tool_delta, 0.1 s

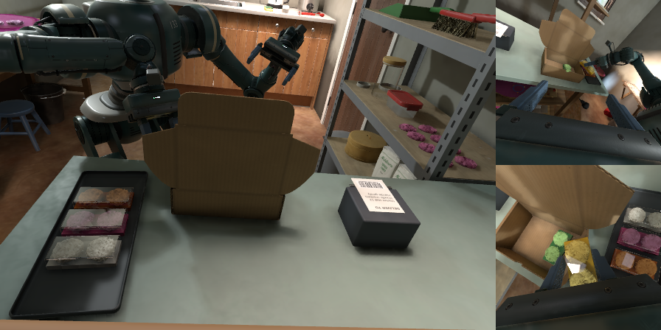R -133 349 560, 36 81 -46, -77 -2 -64, 50. L 87 253 891, -40 29 -87, -89 -33 30, 110. Base. Camera 463, 6 55 83, 99 -11 0

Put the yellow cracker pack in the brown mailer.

R523471515489500516499 L500500500 B500500500
